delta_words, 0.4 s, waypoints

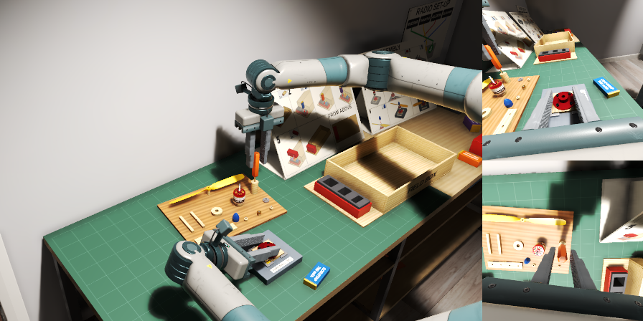R 77 713 1068, 0 100 0, 86 -1 50, 34. L 99 781 803, 70 37 61, 66 0 -75, 45. Base. Camera 835, 3 56 83, 100 -5 0

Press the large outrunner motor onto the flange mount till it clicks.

R right 5 up 60 near 20 tipaway 0 open 18 B500500500
